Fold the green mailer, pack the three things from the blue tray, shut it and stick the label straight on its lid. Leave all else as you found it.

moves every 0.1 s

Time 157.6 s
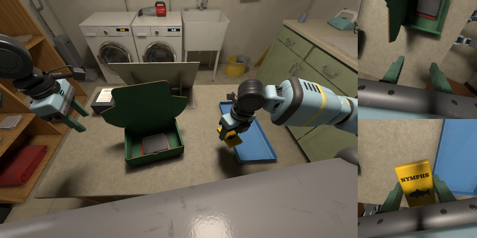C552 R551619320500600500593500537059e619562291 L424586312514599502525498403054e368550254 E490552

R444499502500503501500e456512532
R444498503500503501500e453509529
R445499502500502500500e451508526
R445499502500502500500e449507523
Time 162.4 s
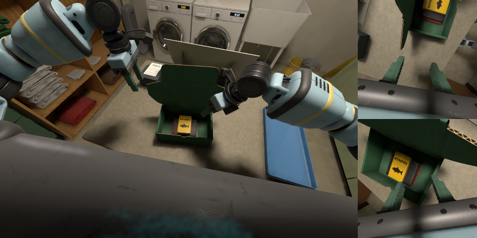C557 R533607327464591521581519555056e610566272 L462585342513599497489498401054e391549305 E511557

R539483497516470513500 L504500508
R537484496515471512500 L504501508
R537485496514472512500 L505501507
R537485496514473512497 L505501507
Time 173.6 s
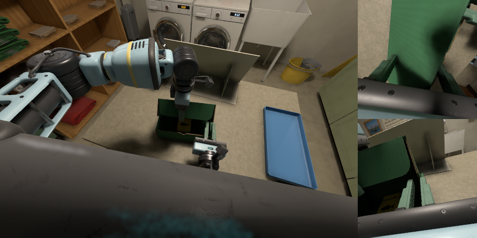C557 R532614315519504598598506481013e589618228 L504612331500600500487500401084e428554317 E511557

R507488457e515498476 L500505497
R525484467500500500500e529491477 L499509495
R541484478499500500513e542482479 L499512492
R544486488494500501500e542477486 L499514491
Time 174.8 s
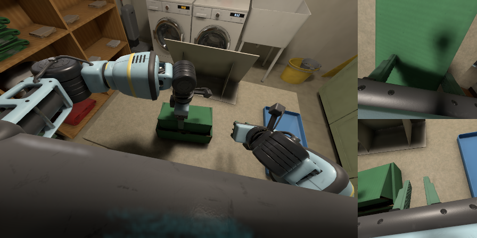C557 R558604310511571570599501483026e610603237 L503619326501600503487503401084e427558316 E511557

R516497478470497503500 L499514495
R513497475471497503500e509482519 L499514494496500501515
R511496482472497503500e521465524 L499511495497499500500
R512495492471498503500e525453527 L499510494
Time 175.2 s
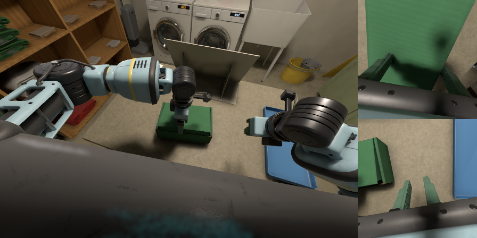C557 R564601301504594535599500488026e615593246 L503622324500600502488502401100e427560316 E511557

R511495498471499503500e519454526 L499511495
R507494502474499503500e510461524 L499511496
R498495508480499503500e502468524 L499510496
R488497516489499502500e495474525 L499507497
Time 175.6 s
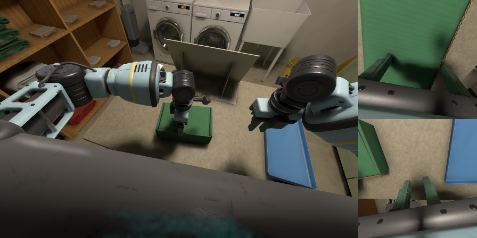C557 R565599304500600502599500489026e620576257 L503625324501600502488502401101e426561315 E511557

R482499522e490479525 L498501497
R479500525499500500500e488480525 L498491497497501501460
R484500519e490484519 L499479502498500501460
R493500509e496492508 L501470509499500500460
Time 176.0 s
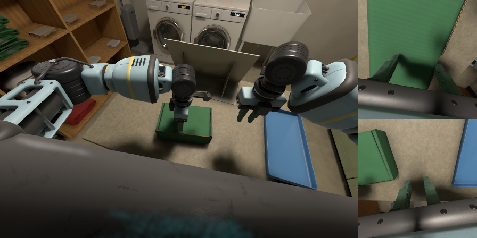C557 R558598312500600499599500489026e615567267 L502620323500600501488501401076e426559315 E511557

L501467516499500500460
R500500499 L500464523499500500464
L500472520
L500488509
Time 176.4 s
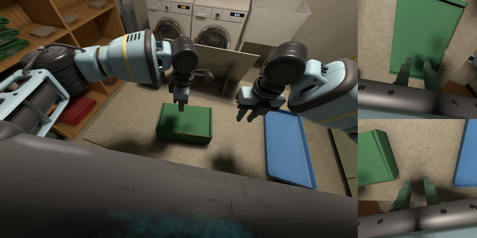C557 R558599312500600500599500489026e615567267 L502606332500600500488500401026e427552317 E511557

hold
R500500500 L500500500
hold
L500494498504500497500e492494499
L499486494509501492500
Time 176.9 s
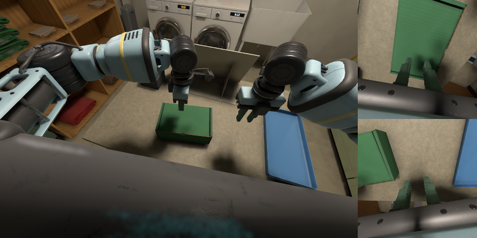C557 R558599312500600500599500489026e615567267 L503604331503600504487504401026e426551317 E511557

L499488494517502486500
L501500497524502480500
L501505500528503478500
L500504501529503481500e466514487
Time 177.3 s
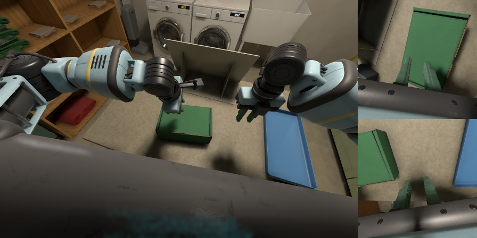C557 R558599313500600500599500490026e615567267 L503603330531587538491543410026e411554313 E511557

L499501500530504487500e478513490
L498497498533505496500
L496495497537504502500
L496491497539503505500
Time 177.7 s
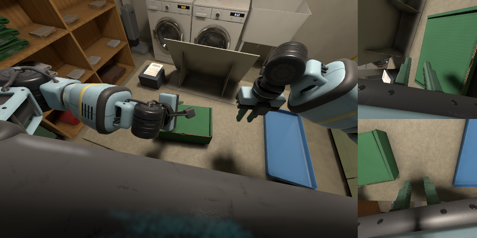C557 R558599312500600500599500489026e615567267 L501601329539557573488581443026e406560310 E511557

L496491496535502506500
L498494497521501503500
hold
hold
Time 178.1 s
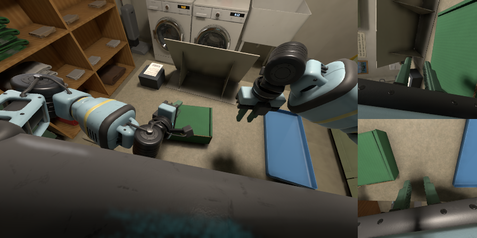C557 R558599312500600500599500489026e615567267 L500599328538538584485593466026e409565310 E511557

hold
E497499
E479491
E450479
E423467
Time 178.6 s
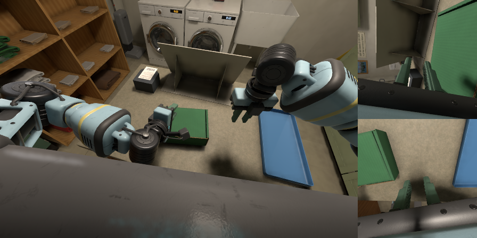C555 R551599316500600500600500497026e612567275 L493600327532538587487593464026e403566302 E507555

E412462
E424467
E452480
hold
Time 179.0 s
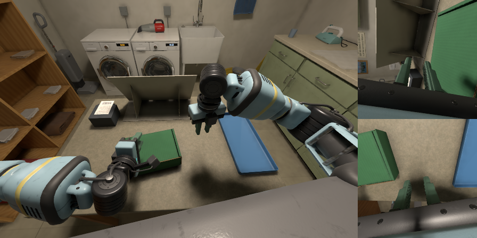C547 R521602326500600500596500530026e591570307 L462603318502538593500593462026e385569266 E488547

hold
hold
hold
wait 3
B498498502
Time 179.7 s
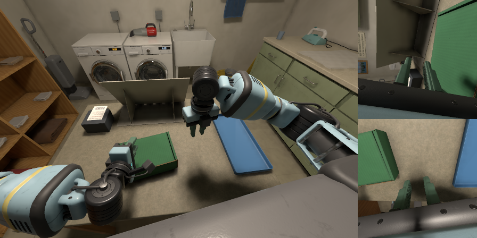C546 R518603327500600500595500532026e589571310 L459603317499538593501593462026e384569262 E486546

B496495505
B494493508
B491490511
B488487514
